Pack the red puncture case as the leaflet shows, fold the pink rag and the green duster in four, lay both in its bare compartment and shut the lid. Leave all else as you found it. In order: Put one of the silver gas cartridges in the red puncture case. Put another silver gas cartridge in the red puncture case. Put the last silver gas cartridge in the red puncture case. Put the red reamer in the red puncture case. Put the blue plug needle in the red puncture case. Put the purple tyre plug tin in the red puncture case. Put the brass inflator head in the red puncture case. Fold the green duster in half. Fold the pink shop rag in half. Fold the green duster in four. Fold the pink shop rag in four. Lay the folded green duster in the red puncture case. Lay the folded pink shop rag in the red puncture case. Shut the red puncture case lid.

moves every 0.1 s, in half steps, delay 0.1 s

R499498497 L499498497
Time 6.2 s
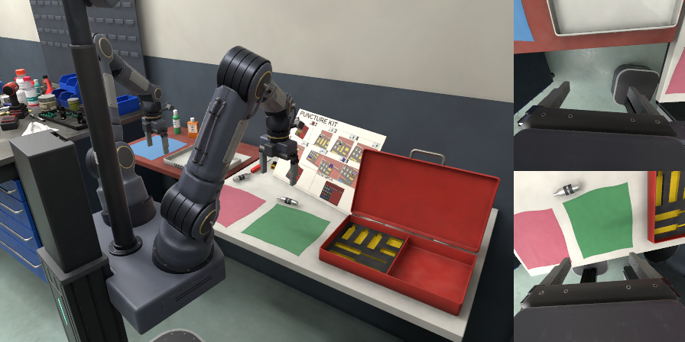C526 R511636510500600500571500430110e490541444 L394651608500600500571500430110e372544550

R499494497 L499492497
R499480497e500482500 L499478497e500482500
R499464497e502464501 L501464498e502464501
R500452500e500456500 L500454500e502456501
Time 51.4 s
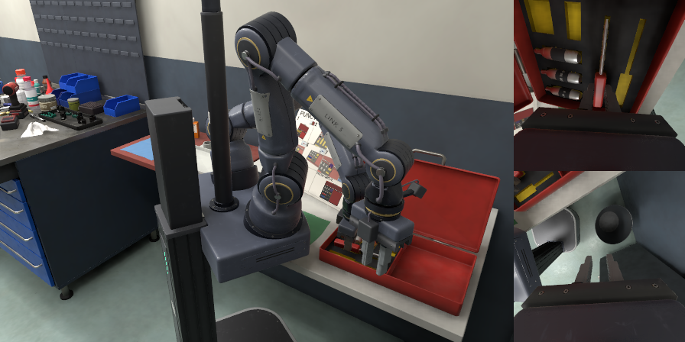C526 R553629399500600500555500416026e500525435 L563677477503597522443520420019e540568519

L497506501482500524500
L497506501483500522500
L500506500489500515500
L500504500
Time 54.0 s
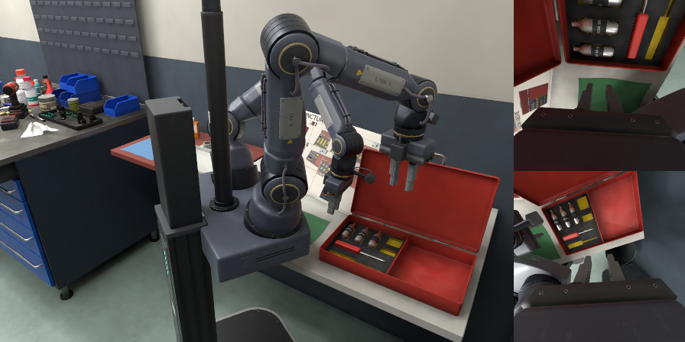C526 R584612454503600502566500425029e512526429 L553662506490599507441500419024e535552555

R548474594501492498500 L474484570498500499500
R548476597501492498503 L473484572499500497500
R548480594504494498500 L473484572499500497500
R548482597504494498500 L471482571498500499500e450480559
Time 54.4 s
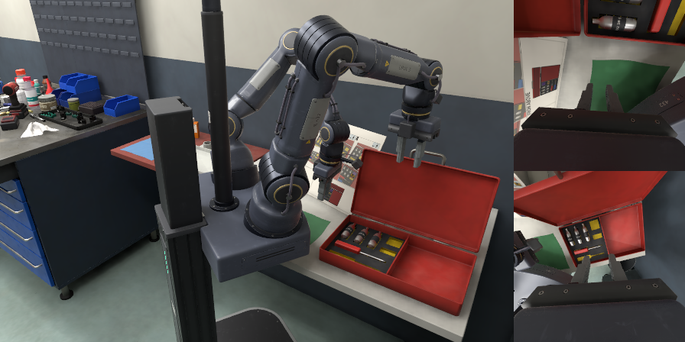C526 R595607475504600503570500428034e530527431 L548659522492600506441500419024e526545567

R547488596502494497500 L472484569498500499500
R548494597502494497500 L473484572499500497500
R548502597502492497500 L473484572499500497500
R547510596504492498503 L473484572
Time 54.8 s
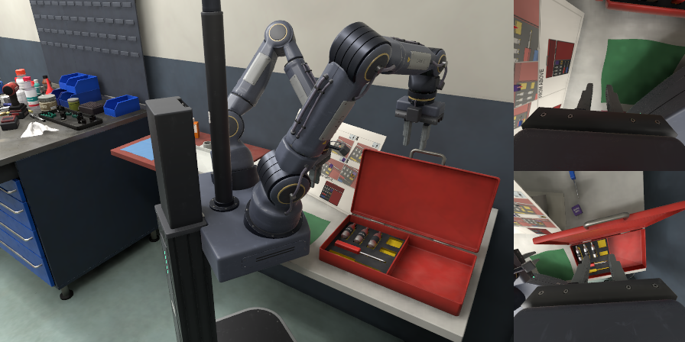C526 R608604499505600506573500432034e552533443 L542655539494600504441500419024e510539581

R545524595504494498500 L473484572498500499500
R543536591502496497504 L474484570
R540548587502494497500 L472486569499500497500
R537554581504494498500 L472486569499500497500
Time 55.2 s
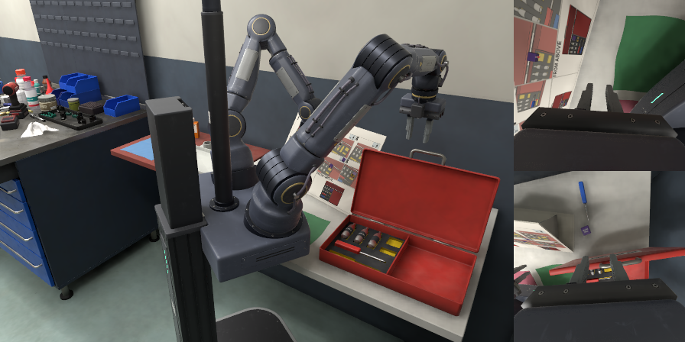C526 R617609517506600507576500435038e563539454 L537652553495600503441500419024e499537587

R534564574504496498500 L474484570
R530574572505496496500e545556558 L474484570498500499500
R529580567505496496500e541558553 L475486568499500497500
R525582561e534560554 L473484568
